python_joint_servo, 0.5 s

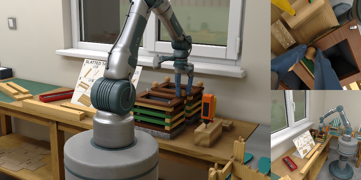R joints 21 25 106 0 50 -44, 511 -186 186, -1 0 -100, -39 92 1, 29. Torso joints 133. Base. Camera -1107 -351 647, 94 22 -27, 23 -97 0
arm.servo_j([0.369, 0.435, 1.848, -0.002, 0.867, -0.764])
arm.gripper.move(0.029)
torso.move(0.133)
base.move(0.000, 0.000, 0.000)

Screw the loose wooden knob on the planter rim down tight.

arm.servo_j([0.366, 0.466, 1.798, 0.005, 0.878, 0.397])
arm.gripper.move(0.019)
